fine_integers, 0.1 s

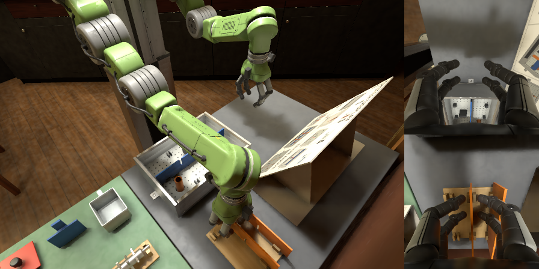R 643 -189 48, 0 0 -100, 0 100 0, 20, tips 19 -18 146, 18 18 146, -18 18 146, -18 -18 147. L 410 159 135, 0 0 -100, 100 0 0, 45, tips 18 31 146, 18 -30 146, -18 -30 146, -18 30 146. Base. Camera 801 -383 660, -54 42 -73, 66 75 -6
64330,-18888,4795,55,-31383,13,1998,1855,-1789,14622,1842,1810,14624,-1842,1807,14617,-1842,-1821,14661,40996,15941,13546,-22173,-22243,-32,4501,1844,3057,14639,1842,-3044,14624,-1842,-3030,14634,-1842,2992,14635,0,0,0

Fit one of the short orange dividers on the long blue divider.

64313,-18898,4792,51,-31387,12,1809,1856,-1594,14622,1842,1614,14622,-1842,1615,14618,-1842,-1579,14665,40994,15945,13550,-22173,-22243,-33,4507,1844,3091,14711,1842,-3073,14613,-1842,-3071,14623,-1842,2992,14624,11,3,0
